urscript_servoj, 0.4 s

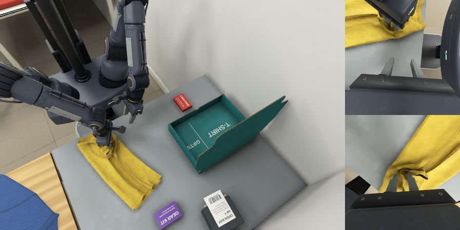R joints -20 44 9 112 -38 41 2, 382 -34 40, -1 -1 -100, 85 -53 0, 26. L joints -18 21 -11 128 11 31 -92, 340 95 96, 0 -37 -93, -100 0 -1, 45. Torso joints 444. Base. Camera 887 -8 985, -43 27 -86, 53 85 0
servoj([-0.3534, 0.7685, 0.1501, 1.9583, -0.6696, 0.7113, 0.0388]) # right
rq_move(194) # right
servoj([-0.3152, 0.3732, -0.1865, 2.2392, 0.1945, 0.5325, -1.6007]) # left
rq_move(150) # left
set_torso([0.444])
set_base([0.000, 0.000, 0.0000])

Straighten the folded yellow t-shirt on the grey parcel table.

servoj([-0.3542, 0.7691, 0.1508, 1.9574, -0.6681, 0.7132, 0.0388]) # right
rq_move(217) # right
set_base([0.000, 0.000, -0.0001])
